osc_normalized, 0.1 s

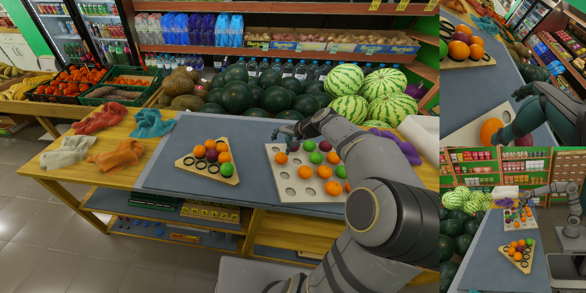R 536 4 123, 5 3 -100, 85 53 6, 73, tips 12 -3 104, 18 82 106, 3 82 105. Base. Camera 21 170 577, 72 10 -69, 14 -99 0

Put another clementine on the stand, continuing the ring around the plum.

[0.001, -0.014, -0.021, 0.000, 0.000, 0.000, -0.81, 0.000, 0.000, 0.000, 0.000, 0.000, 0.000, 0.000, 0.000, 0.000, 0.000, 0.000, 0.000]
